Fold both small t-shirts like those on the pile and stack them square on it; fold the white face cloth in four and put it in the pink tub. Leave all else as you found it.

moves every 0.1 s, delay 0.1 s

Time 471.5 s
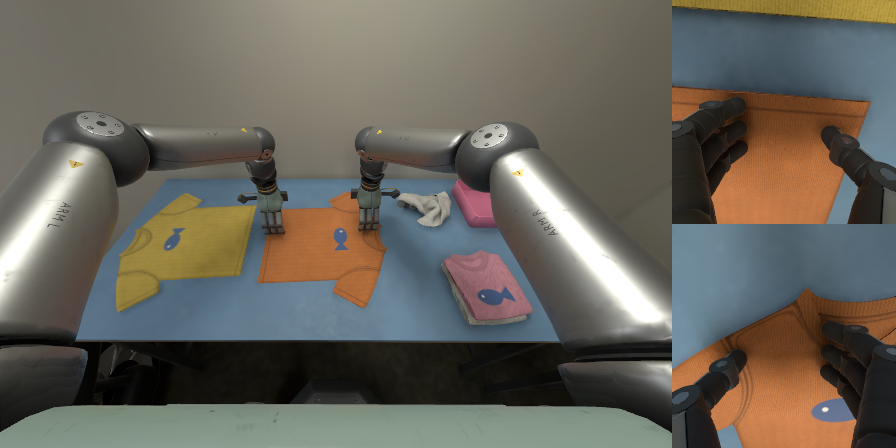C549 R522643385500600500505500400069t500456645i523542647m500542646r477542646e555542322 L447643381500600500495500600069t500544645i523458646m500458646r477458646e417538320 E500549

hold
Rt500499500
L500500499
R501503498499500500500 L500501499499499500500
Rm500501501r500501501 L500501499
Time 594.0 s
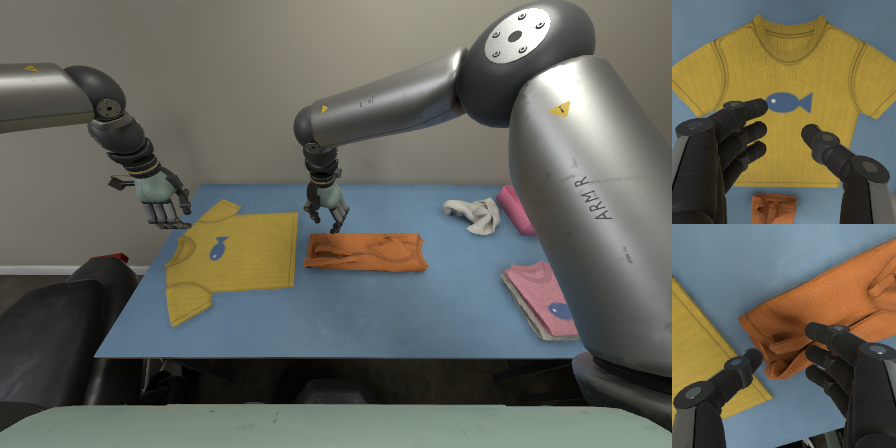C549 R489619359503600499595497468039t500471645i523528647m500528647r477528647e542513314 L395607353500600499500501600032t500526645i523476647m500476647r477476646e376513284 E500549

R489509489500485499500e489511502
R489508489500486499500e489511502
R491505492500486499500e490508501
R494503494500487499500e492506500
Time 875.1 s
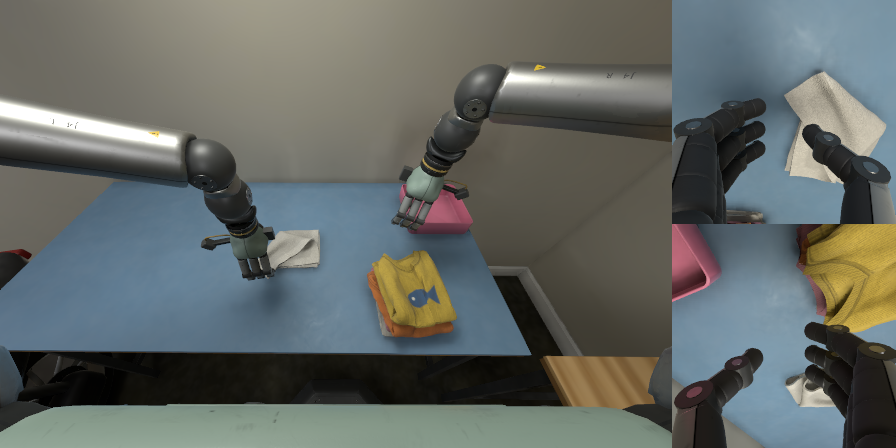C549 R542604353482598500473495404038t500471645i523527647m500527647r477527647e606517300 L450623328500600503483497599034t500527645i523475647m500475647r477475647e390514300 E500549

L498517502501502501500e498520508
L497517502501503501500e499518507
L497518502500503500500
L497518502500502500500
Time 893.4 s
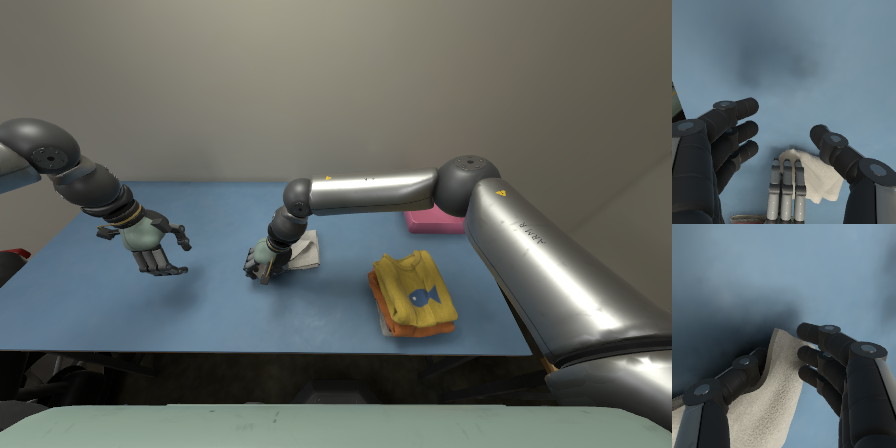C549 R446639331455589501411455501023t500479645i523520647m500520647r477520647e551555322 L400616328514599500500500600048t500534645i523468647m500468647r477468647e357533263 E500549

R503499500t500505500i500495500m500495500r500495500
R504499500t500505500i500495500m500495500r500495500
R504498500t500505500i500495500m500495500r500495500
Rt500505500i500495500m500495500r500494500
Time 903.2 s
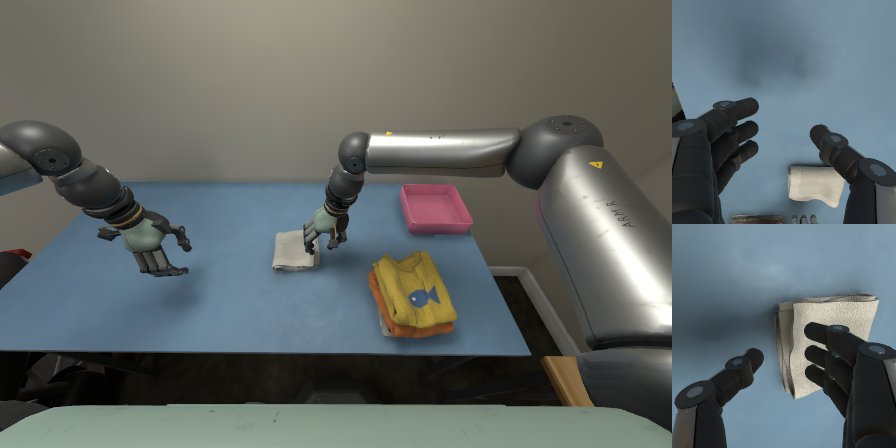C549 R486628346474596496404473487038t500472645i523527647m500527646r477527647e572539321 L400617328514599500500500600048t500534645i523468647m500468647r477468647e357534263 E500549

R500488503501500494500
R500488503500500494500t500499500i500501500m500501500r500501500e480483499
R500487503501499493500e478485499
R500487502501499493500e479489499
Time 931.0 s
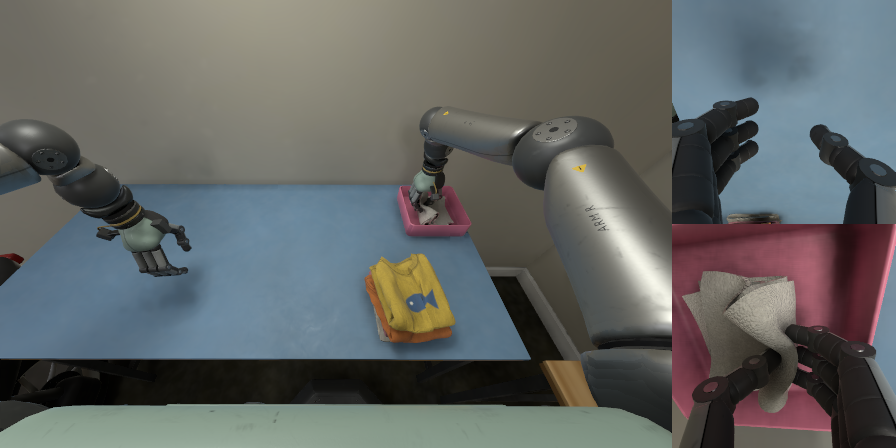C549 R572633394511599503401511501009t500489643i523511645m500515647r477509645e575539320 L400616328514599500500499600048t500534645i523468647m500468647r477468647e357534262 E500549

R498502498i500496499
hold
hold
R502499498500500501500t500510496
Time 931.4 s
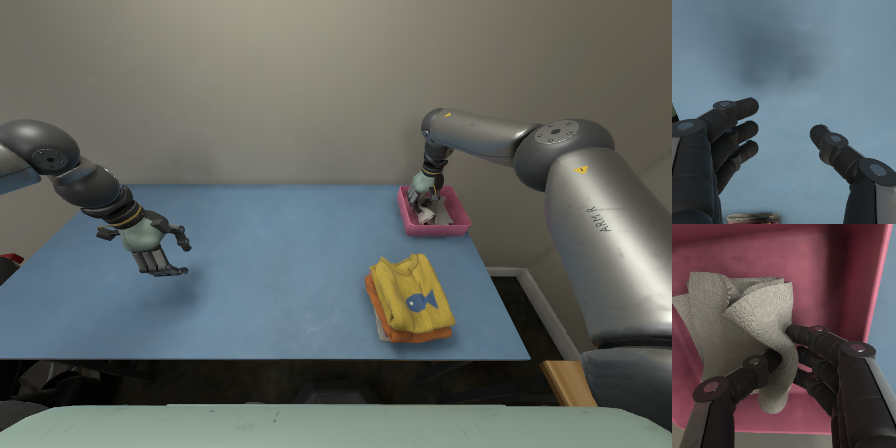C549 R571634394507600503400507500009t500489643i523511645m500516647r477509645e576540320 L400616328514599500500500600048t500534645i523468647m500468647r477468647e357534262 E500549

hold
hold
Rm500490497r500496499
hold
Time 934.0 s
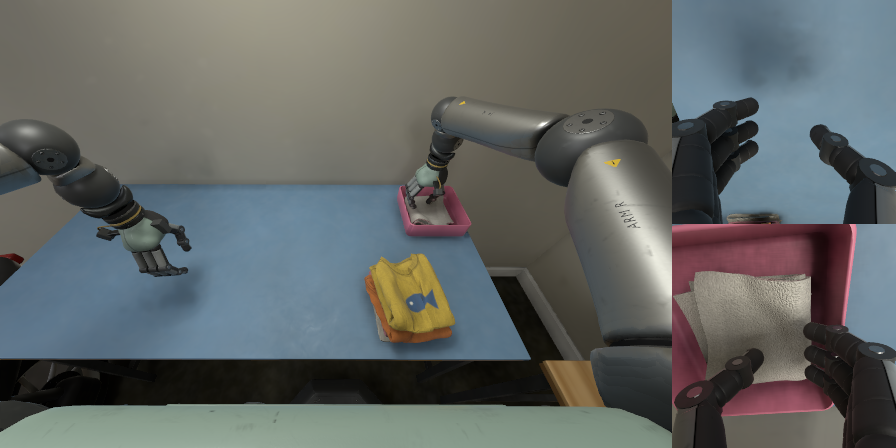C549 R570628394500600504400500500037t500472645i523527646m500527646r477527647e581536318 L400616328514599500500499600048t500534645i523468647m500468647r477468647e357534262 E500549

R499487497i500501500
R501487497t500497500i500503500m500503500r500503500
R502487497499500500500t500496500i500504500m500504500r500504500
R504487496t500497500i500503500m500503500r500503500
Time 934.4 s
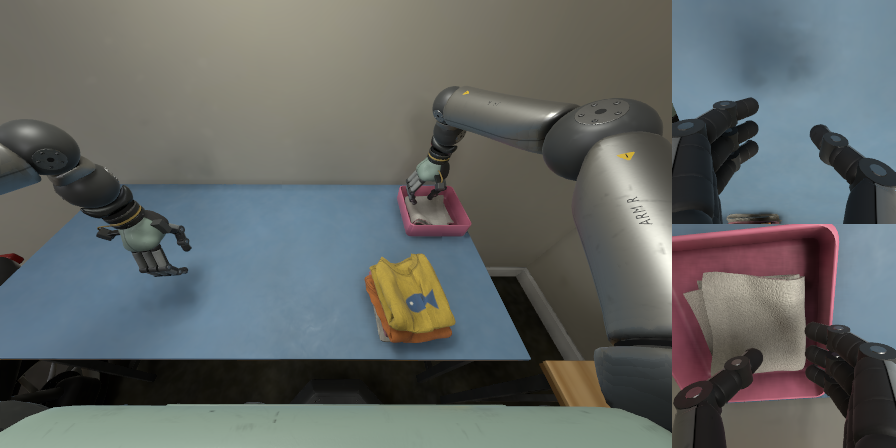C549 R569622393500600504400500500039t500471645i523528646m500528646r477528647e581533318 L400616328514599500500500600048t500534645i523468647m500468647r477468647e357534262 E500549

R506486496t500495500i500505500m500505500r500505500
R507486495t500497500i500502500m500502500r500502500
R509485493499500500500t500495500i500505500m500505500r500505500
R510485492t500497500i500502500m500502500r500502500
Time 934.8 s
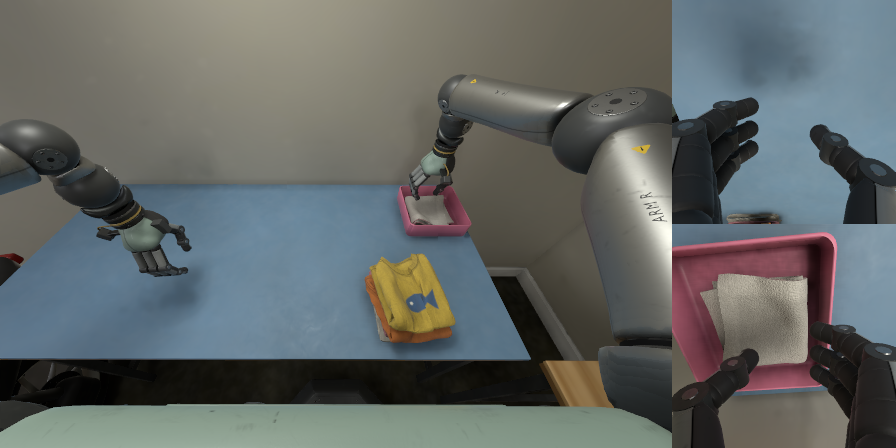C549 R571616392500600503400500500048t500466645i523532646m500532646r477532647e582530317 L400616328514599500500500600048t500534645i523468647m500468647r477468647e357534262 E500549

R510485493t500495500i500505500m500505500r500505500
R510485494499500500500t500498500i500502500m500502500r500502500
R510486493t500495500i500505500m500505500r500505500
R508488494t500497500i500502500m500502500r500502500
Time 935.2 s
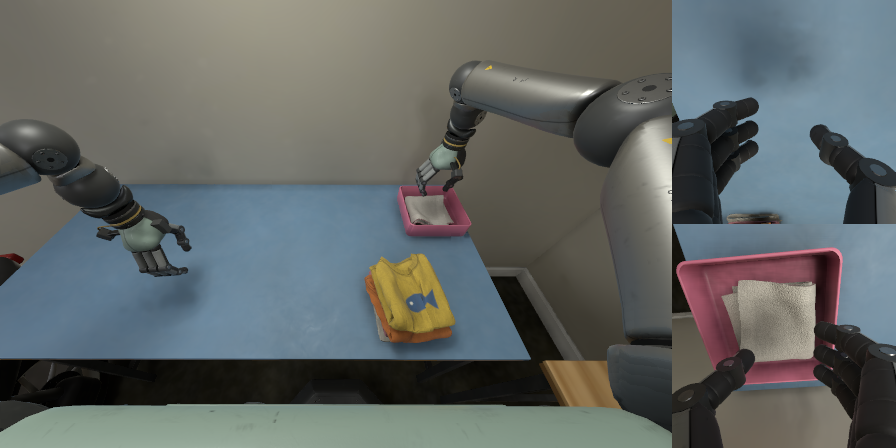C549 R575610390500600502400500500056t500463645i523536646m500536646r477536647e585526315 L400616328514599500500499600048t500534645i523468647m500468647r477468647e357534262 E500549

R508490494499500500500t500494500i500505500m500505500r500505500
R506492495t500498500i500502500m500502500r500502500
R504495497t500495500i500505500m500505500r500505500
R503497497t500498500i500502500m500502500r500502500
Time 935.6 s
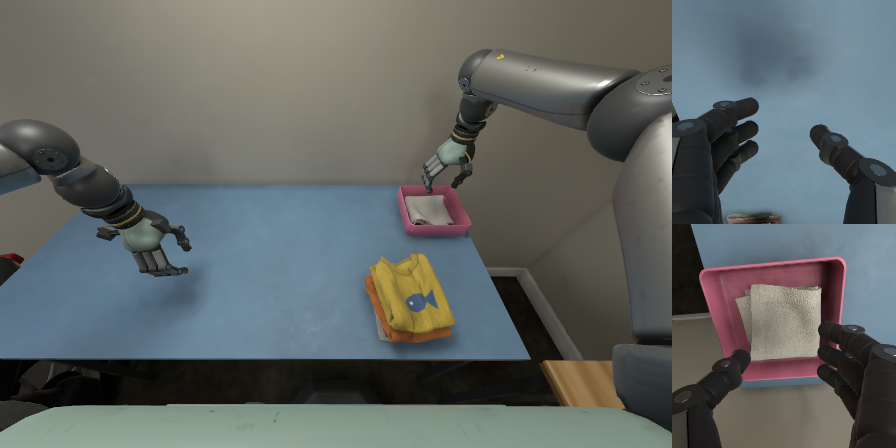C549 R578605388500600501400500500063t500459645i523540646m500540646r477540647e586523314 L400616328514599500500499600048t500534645i523468647m500468647r477468647e357534262 E500549

Rt500495500i500505500m500505500r500505500
Rt500492500i500507500m500507500r500507500
Rt500489500i500510500m500510500r500510500
Rt500488500i500511500m500512500r500511500
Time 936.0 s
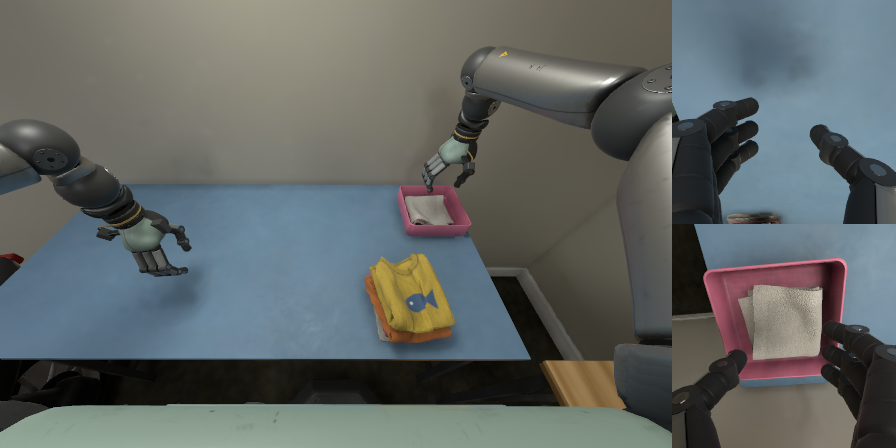C549 R579605388500600501400500500072t500454645i523544647m500544646r477545647e586523313 L400616328514599500500500600048t500534645i523468647m500468647r477468647e357534262 E500549

Rt500489500i500510500m500511500r500510500
Ri500507500m500507500
hold
hold
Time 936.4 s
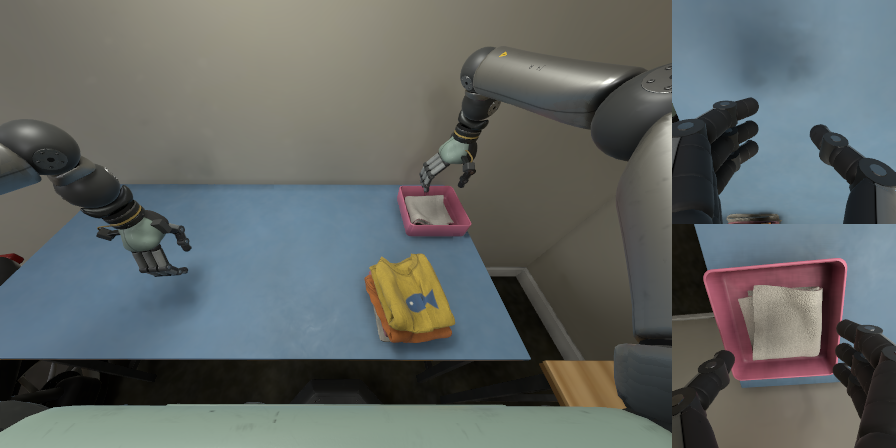C549 R579605388500600501400500500097t500442645i523556647m500557647r477556647e586523313 L400616328514599500500500600048t500534645i523468647m500468647r477468647e357534262 E500549

hold
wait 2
Rt500497500i500503500m500503500r500503500
Rt500495500i500505500m500505500r500506500
Rt500495500i500505500m500505500
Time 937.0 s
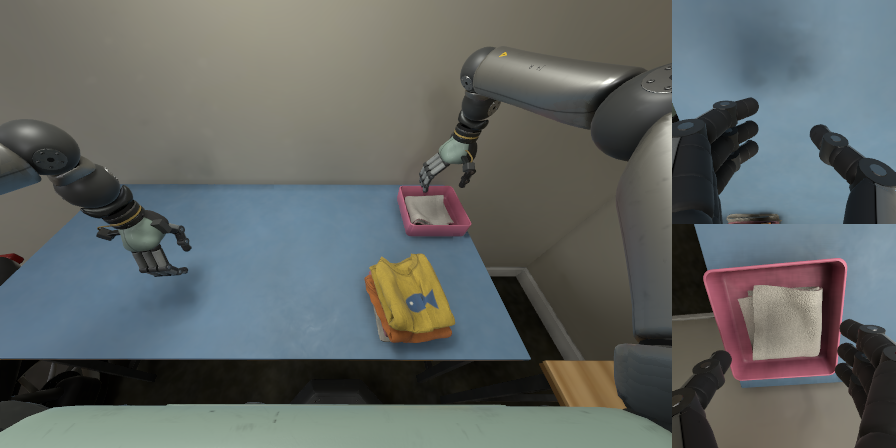C549 R579605388500600501400500500101t500440645i523559647m500559647r477559647e586523313 L400616328514599500500499600048t500534645i523468647m500468647r477468647e357534262 E500549

hold
hold
hold
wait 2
R501500498500500501500t500503500i500499500m500499500
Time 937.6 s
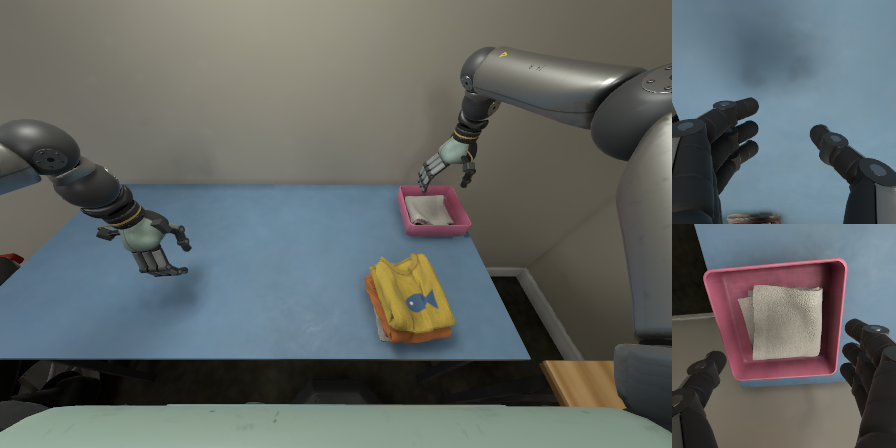C549 R579605388500600501400500500110t500435645i523563647m500563647r477563647e586523313 L400616328514599500500500600048t500534645i523468647m500468647r477468647e357534262 E500549

R500501498t500505500i500496500m500496500r500496500
R499503498t500505500m500495500
R499503497500500501500t500504500i500496500m500495500
R499503497i500495500m500495500r500496500
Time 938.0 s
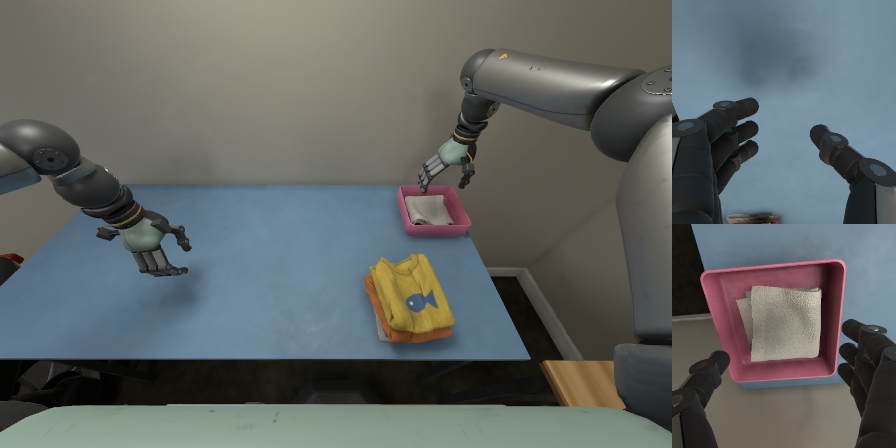C549 R578606388499600501400499500102t500439645i523559647m500559647r477560647e587523313 L400616328514599500500499600048t500534645i523468647m500468647r477468647e357534262 E500549

R498503497500500501500t500503500m500495500r500496500
R497504497i500495500m500495500r500496500
R497504497500500501500t500504500i500495500m500495500r500496500
R497505497t500507500i500495500m500495500r500496500
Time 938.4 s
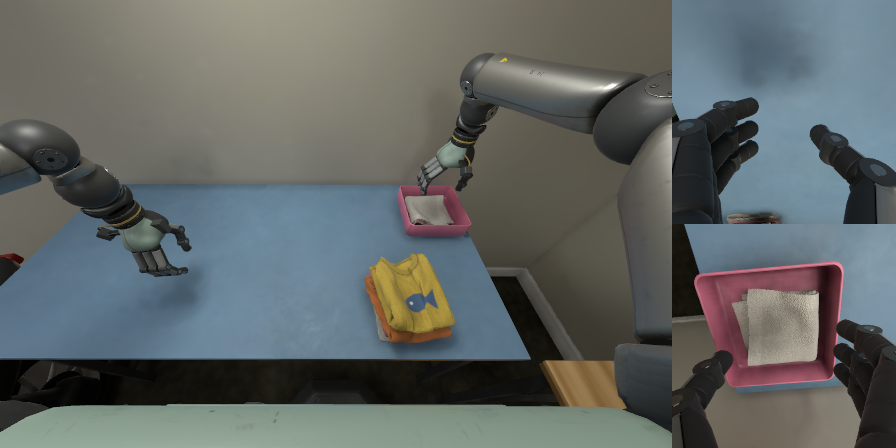C549 R577608387498600500400498500093t500442645i523554647m500553647r477556647e588524313 L400616328514599500500499600048t500534645i523468647m500468647r477468647e357534262 E500549

R498505497500500501500t500504500i500495500m500495500r500495500
R498505497t500506500i500495500m500495500
R498506496500500501500t500508500i500495500m500495500r500495500
R497506496t500509500i500495500m500495500r500496500
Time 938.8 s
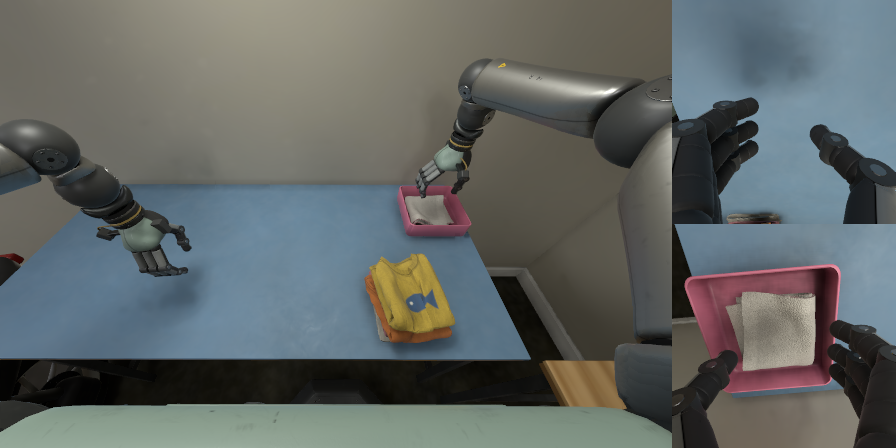C549 R576610386497600500400497500082t500447645i523549647m500548647r477551647e589525313 L400616328514599500500500600048t500534645i523468647m500468647r477468647e357534262 E500549

R497506496500500501500t500509500i500495500m500495500r500495500
R497506497t500507500i500495500m500495500r500496500
R497506497500500501500t500507500i500495500m500495500r500494500
R497506497t500506500i500495500m500495500
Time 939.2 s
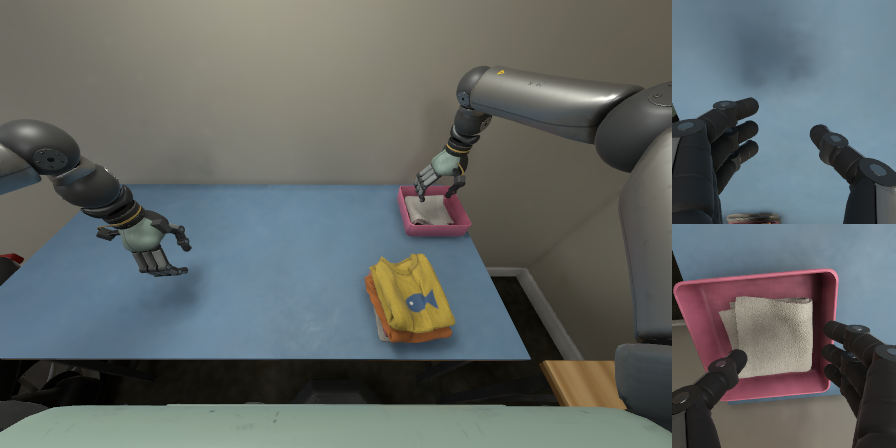C549 R574613385496600500400496500068t500456645i523543647m500542647r477546647e591527313 L400616328514599500500499600048t500534645i523468647m500468647r477468647e357534262 E500549

R497506497500500501500t500504500i500495500m500495500r500494500
R498506497t500504500i500495500m500495500r500495500
R498507497500500501500t500505500i500495500m500495500r500494500
R498507497t500505500i500495500m500495500r500495500
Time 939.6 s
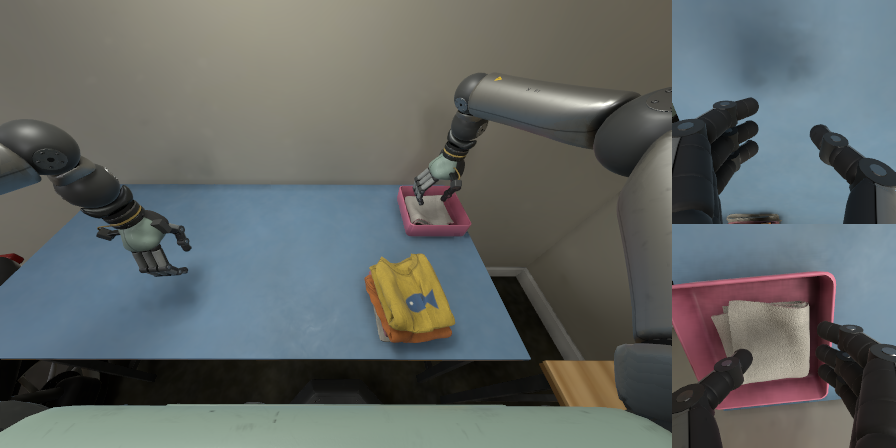C549 R573616385495600500400495500057t500461645i523537647m500537647r477540647e591528313 L400616328514599500500499600048t500534645i523468647m500468647r477468647e357534262 E500549

R498506497500500501500t500505500i500495500m500495500r500494500
R498505498t500505500i500495500m500495500r500495500
R498505498500500501500t500505500i500495500m500495500r500495500
R499506498t500505500i500495500m500495500r500495500
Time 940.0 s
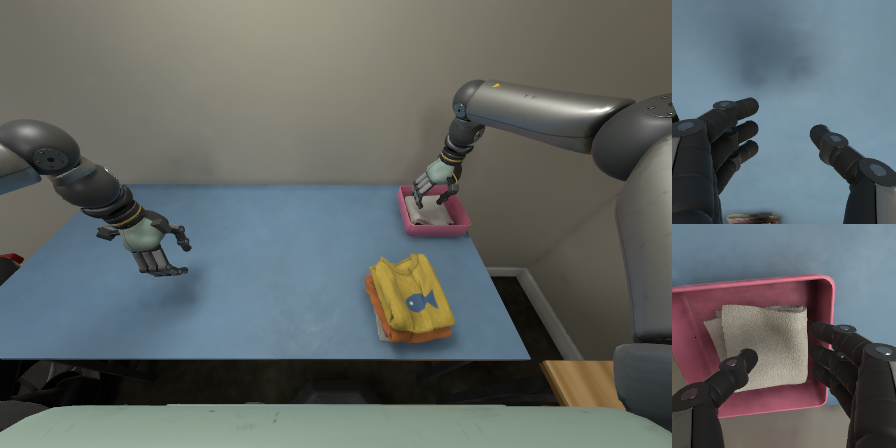C549 R571619384493600500400493500047t500467645i523532647m500531647r477534647e592530313 L400616328514599500500499600048t500534645i523468647m500468647r477468647e357534262 E500549

R499506498t500505500i500495500m500495500r500495500
R499506498t500506500i500495500m500495500r500494500
R499506498t500506500i500495500m500495500r500494500
R499506498t500506500i500495500m500495500r500494500
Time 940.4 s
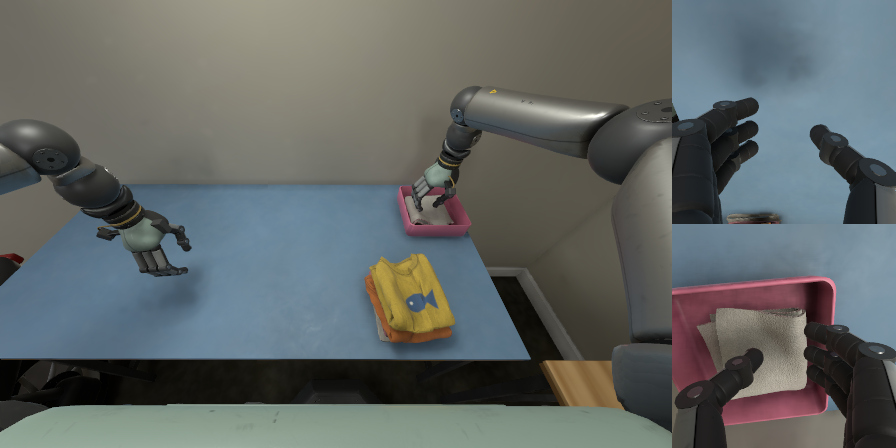C549 R571622384493600499400493500036t500472645i523526647m500526647r477528647e593532313 L400616328514599500500500600048t500534645i523468647m500468647r477468647e357534262 E500549

R498505498t500506500i500495500m500495500r500494500
R499506498t500505500i500495500m500495500r500494500
R499506499t500503499i500499499m500499499r500498499
R499506499t500507498i500496499m500496499r500496499
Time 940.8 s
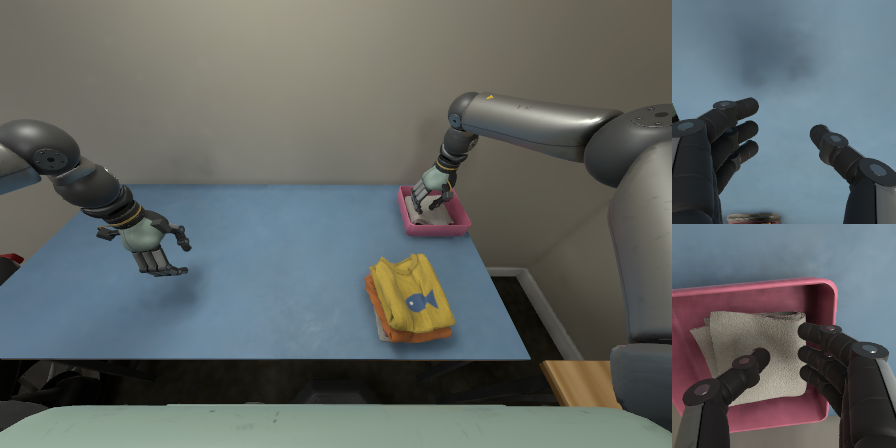C549 R570625384493600499400493500024t500478645i523521647m500520647r477521647e593533313 L400616328514599500500499600048t500534645i523468647m500468647r477468647e357534262 E500549

R500506499t500503500i500497500m500497500r500497500
R500506498t500504500i500496500r500496500
R500506498t500503501i500496501m500497501r500496501
R501506498t500501500i500499500m500499500r500499500
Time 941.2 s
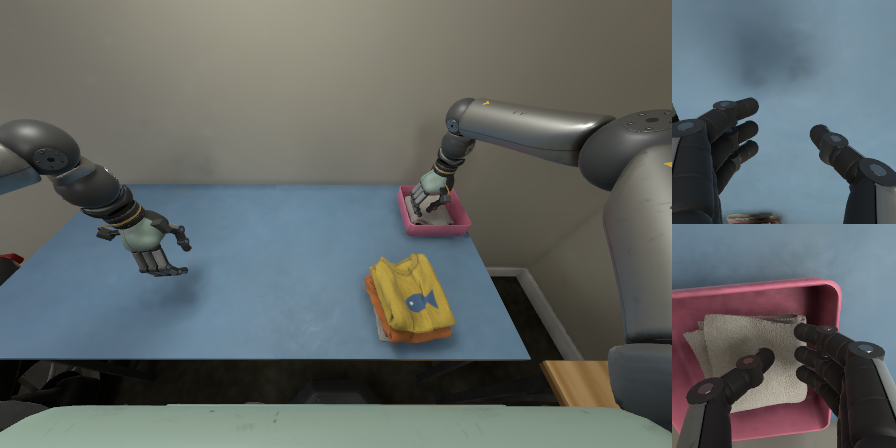C549 R569628384493600500400493500017t500482645i523517646m500517646r477517646e593535314 L400616328514599500500500600048t500534645i523468647m500468647r477468647e357534262 E500549

R501506499t500504499i500498500m500498500r500498500
R501506499t500501500r500498500e496501502
R501506499t500503499r500498499
R501506499t500507498i500496499m500496499r500496499
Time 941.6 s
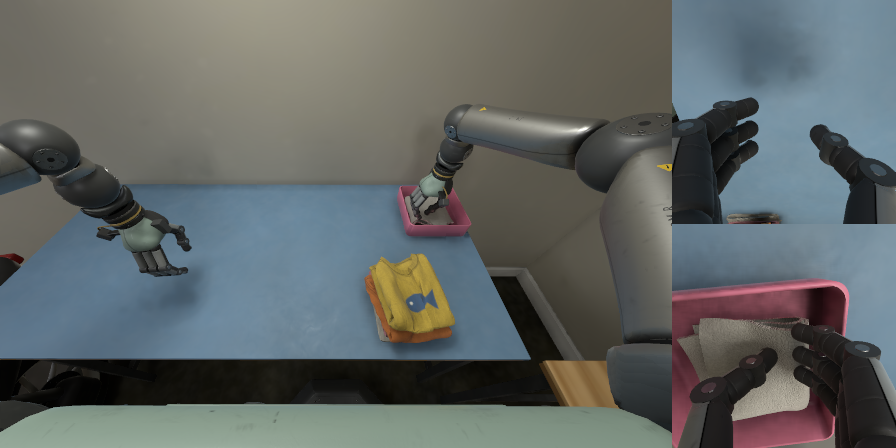C549 R570631383493600499400493500013t500485644i523515646m500515646r477515647e592536314 L400616328514599500500499600048t500534645i523468647m500468647r477468647e357534262 E500549

R501506498t500499500i500499500m500499500r500499500
R501505499t500498501
R501505499
R500504498
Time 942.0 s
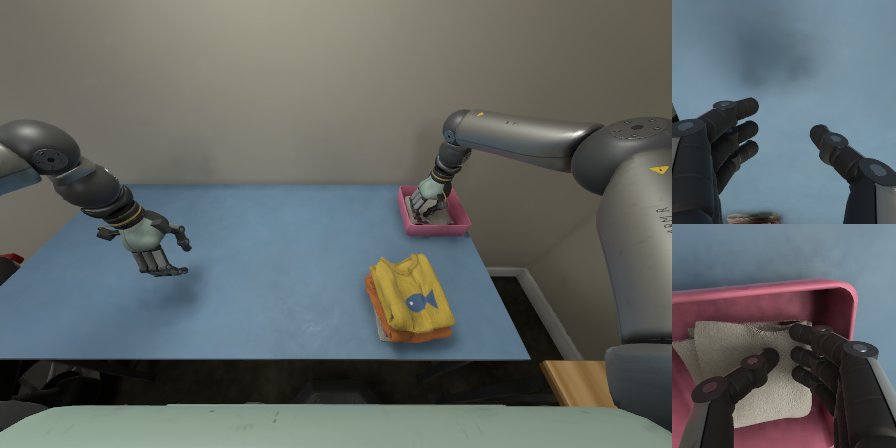C549 R570634384493600499400493500010t500486644i523514646m500514646r477514646e592537314 L400616328514599500500499600048t500534645i523468647m500468647r477468647e357534262 E500549

R500503499
R501501499
hold
hold
hold
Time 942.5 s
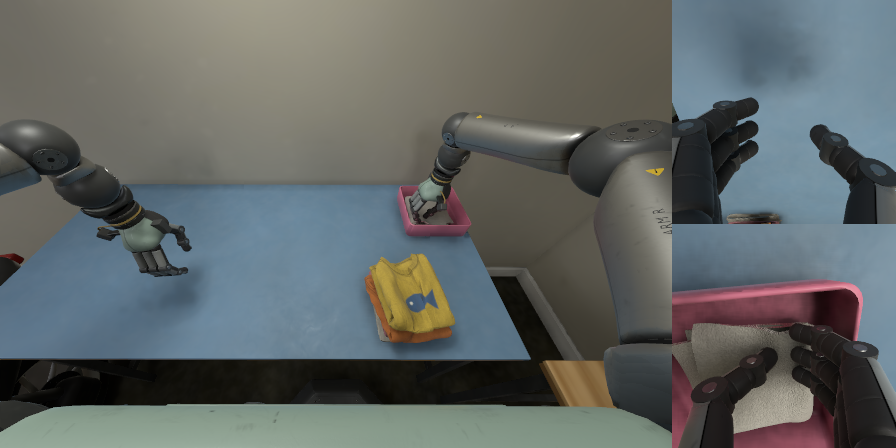C549 R570635384493600499400493500011t500485645i523514646m500514646r477514647e592538314 L400616328514599500500499600048t500534645i523468647m500468647r477468647e357534262 E500549

hold
hold
R500499499
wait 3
R501500500
R502500500500500499500
R504500500
R505500500500500499500
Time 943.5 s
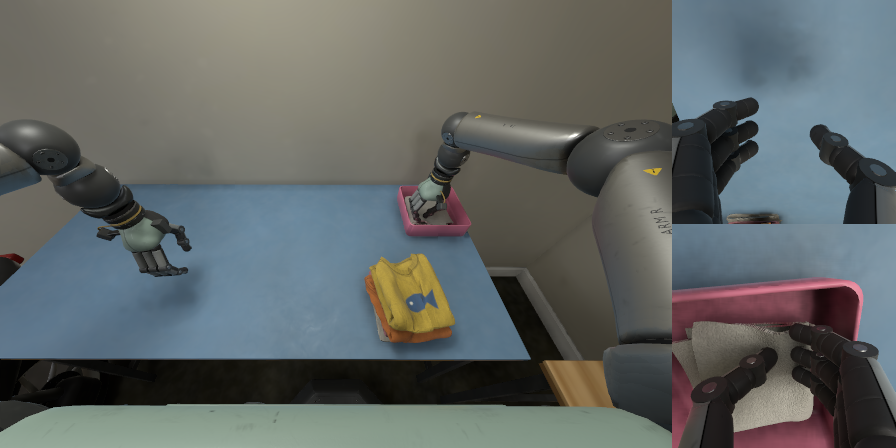C549 R570635384494600499400494500011t500485645i523514646m500514646r477514647e591538315 L400616328514599500500499600048t500534645i523468647m500468647r477468647e357534262 E500549

R505501500500500499500
R505501500500500498500
R506500500
R506500500501500499500
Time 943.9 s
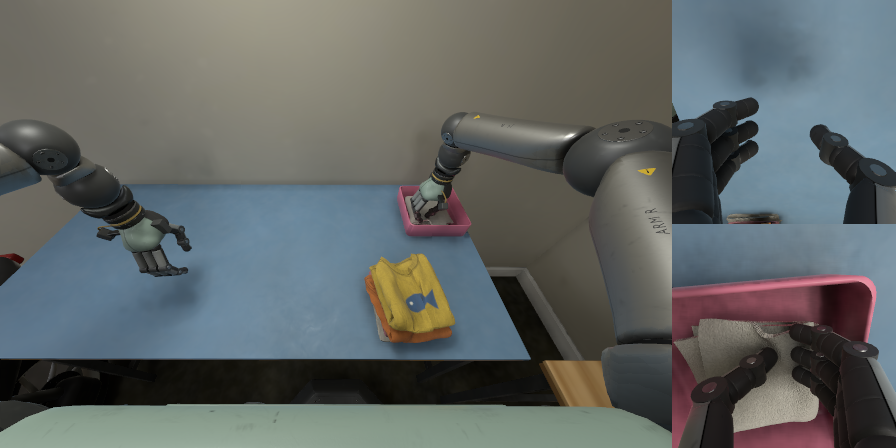C549 R572636385495600499400495500011t500485645i523514646m500514646r477514647e590538315 L400616328514599500500499600048t500534645i523468647m500468647r477468647e357534262 E500549

R506501500501500499500
R506501500500500498500
R505501500
R504501500500500499500
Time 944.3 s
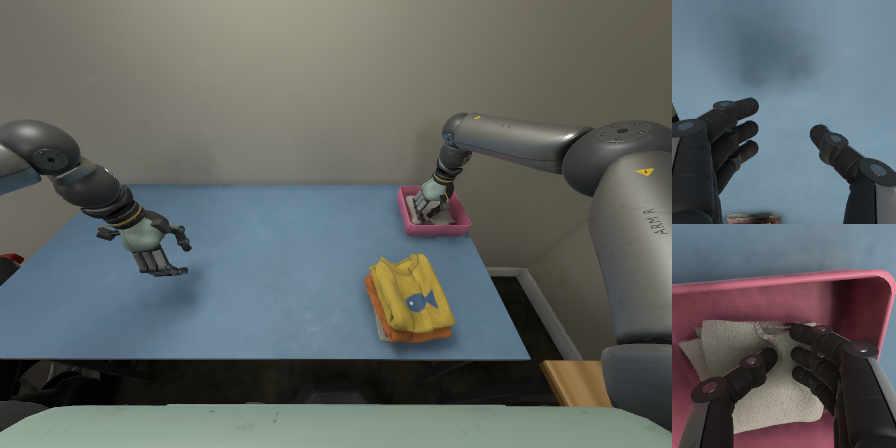C549 R574636385498600500400498500011t500485645i523514646m500514646r477514647e590539315 L400616328514599500500499600048t500534645i523468647m500468647r477468647e357534263 E500549

R504500500500500499500
R504500500500500499500
R502500499500500499500
hold
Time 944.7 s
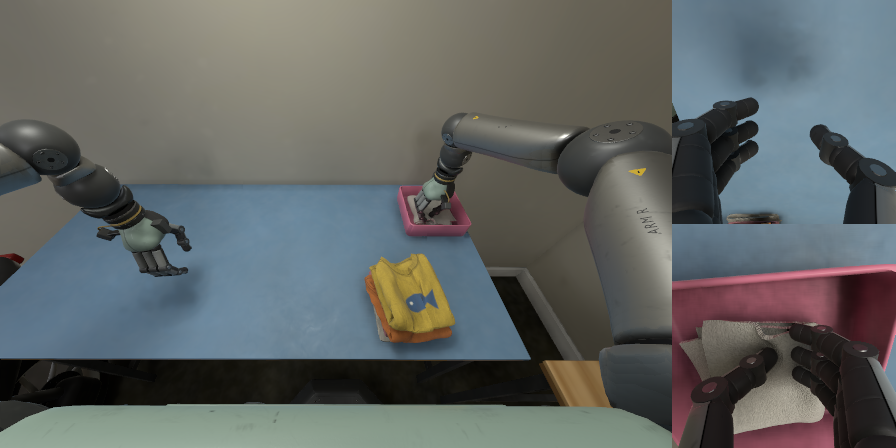C549 R576636386499600500400499500011t500485645i523514646m500514646r477514647e589539316 L400616328514599500500499600048t500534645i523468647m500468647r477468647e357534262 E500549

R501500499
hold
hold
R501498498
R501495498
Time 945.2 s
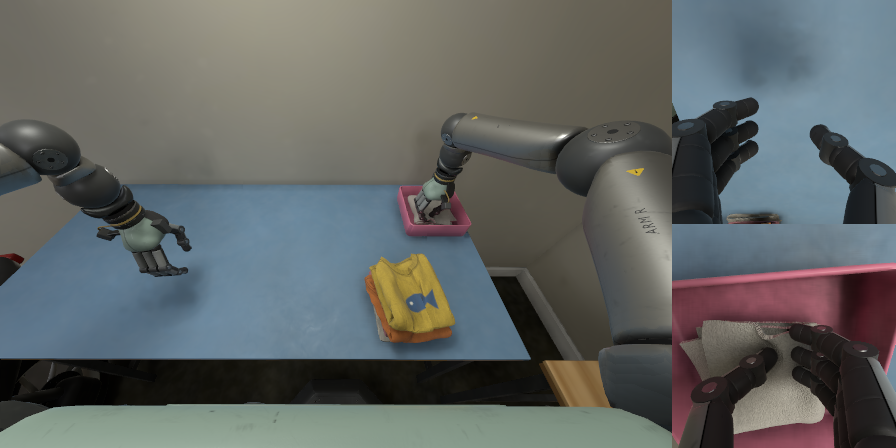C549 R576636386499600500400499500011t500485645i523514646m500514646r477514647e589539316 L400616328514599500500499600048t500534645i523468647m500468647r477468647e357534262 E500549

R502493499m500500501
R502491499
R501490499
R501489499501500500500m500500499
